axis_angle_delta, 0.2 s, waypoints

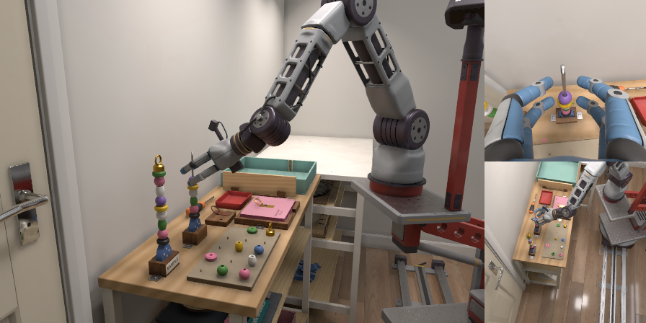R 932 134 972, 75 -38 -54, -46 -89 -1, 36, tips 18 -26 147, 18 26 147, -18 26 146, -18 -26 147. Base. Camera 899 1131 1243, -9 -97 -24, -100 10 -1

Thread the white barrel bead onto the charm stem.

position: -2.5 1.5 -0.1; rotation: -0.03 0.03 1.00 0.3; gripper: 3.6; thumb: 0.0 0.1 0.0; index: 0.0 0.0 0.0; middle: 0.0 0.0 0.0; ring: 0.0 0.1 0.0
base: 0.0 0.0 0.0
